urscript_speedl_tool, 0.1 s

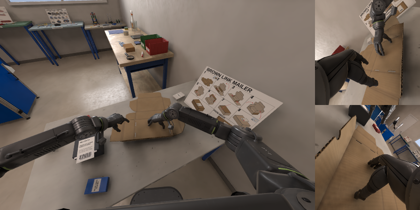R -7 596 363, -2 100 2, -97 -3 24, 81, tips 13 -9 103, 18 90 104, 3 90 105, -10 89 102, -23 88 86. L -187 500 307, 15 97 20, -64 25 -73, 35, tips 13 -7 106, 13 -73 107, 5 -37 61, -8 -34 55, -18 -33 49. Base. Camera 610, 0 73 68, 100 0 0

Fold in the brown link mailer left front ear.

speedl(in_tool([0.000, 0.000, 0.000, 0.00, 0.00, 0.00]), a=5) # right
rq_move(0) # right
set_thumb([0.000, 0.000, 0.000]) # right
set_index([0.000, 0.000, 0.000]) # right
set_middle([0.000, 0.000, 0.000]) # right
set_ring([0.000, 0.000, 0.000]) # right
set_little([0.000, 0.000, 0.000]) # right
speedl(in_tool([0.032, 0.051, 0.000, 0.15, -0.11, -0.24]), a=5) # left
rq_move(129) # left
set_thumb([0.000, -0.078, 0.012]) # left
set_index([0.000, 0.076, 0.018]) # left
set_middle([0.000, 0.000, -0.012]) # left
set_ring([0.000, 0.000, -0.009]) # left
set_little([0.000, 0.000, 0.000]) # left
set_base([0.000, 0.000, 0.00])
